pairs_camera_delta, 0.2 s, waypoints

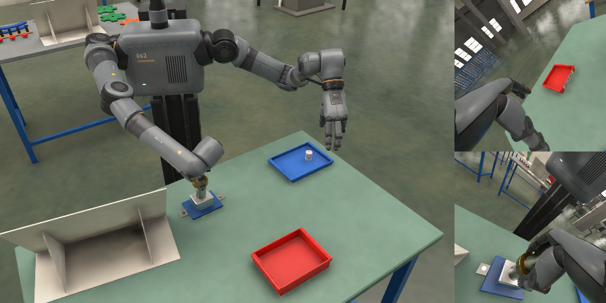R -92 95 1236, 3 78 62, -30 -59 75, 45, tips 18 15 124, 26 76 125, 6 76 125, -13 41 58. L 310 -52 1145, 4 79 61, -6 -61 79, 96, tips 17 13 122, 29 -106 123, 6 -107 125, -13 -40 67. Base. Camera 960, -3 -78 -62

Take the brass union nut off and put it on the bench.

R: position x=+1 y=+0 z=-1 rotation rx=-1.4 ry=-21.2 rz=-16.3 grip=-15 thumb thumb_x=+2 thumb_y=+31 thumb_z=-8 index index_x=-1 index_y=-17 index_z=-3 middle middle_x=+0 middle_y=-17 middle_z=-5 ring ring_x=+0 ring_y=+0 ring_z=+0 | L: position x=+0 y=+0 z=+0 rotation rx=+0.0 ry=+0.0 rz=+0.1 thumb thumb_x=+0 thumb_y=+0 thumb_z=+0 ring ring_x=+0 ring_y=+0 ring_z=+0 | base forward=+0 left=+0 turn_left=+0.0
